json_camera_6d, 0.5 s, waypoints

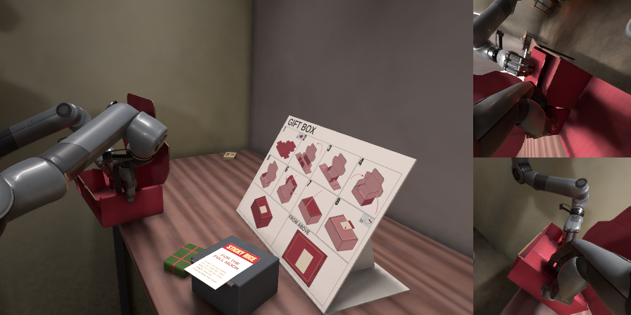R -284 92 890, -9 92 39, -58 -36 73, 37, tips 17 20 123, 26 75 125, 6 73 124, -15 73 121. L -381 62 1097, 43 75 50, -50 -26 83, 0, tips 15 -39 122, 24 -53 125, 6 -52 124, -13 -50 121. Base. Camera 429, 2 -96 -29
{"right": {"position": [-0.284, 0.092, 0.890], "rotation": [-0.807, 0.161, -0.569, -0.584, -0.361, 0.726], "gripper": 0.037, "thumb": [0.017, 0.020, 0.123], "index": [0.026, 0.075, 0.125], "middle": [0.006, 0.073, 0.124], "ring": [-0.015, 0.073, 0.121]}, "left": {"position": [-0.381, 0.062, 1.097], "rotation": [-0.752, 0.602, -0.267, -0.501, -0.259, 0.826], "gripper": 0.000, "thumb": [0.015, -0.039, 0.122], "index": [0.024, -0.053, 0.125], "middle": [0.006, -0.052, 0.124], "ring": [-0.013, -0.050, 0.121]}, "base": [0.000, 0.000, 0.000]}

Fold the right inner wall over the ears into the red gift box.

{"right": {"position": [-0.282, 0.129, 0.902], "rotation": [-0.806, 0.162, -0.569, -0.591, -0.180, 0.786], "gripper": 0.037, "thumb": [0.017, 0.020, 0.123], "index": [0.026, 0.074, 0.125], "middle": [0.006, 0.073, 0.125], "ring": [-0.015, 0.073, 0.121]}, "left": {"position": [-0.381, 0.070, 1.100], "rotation": [-0.759, 0.590, -0.275, -0.500, -0.260, 0.826], "gripper": 0.000, "thumb": [0.019, -0.062, 0.113], "index": [0.023, -0.037, 0.118], "middle": [0.006, -0.045, 0.121], "ring": [-0.013, -0.047, 0.119]}, "base": [0.000, 0.000, 0.000]}
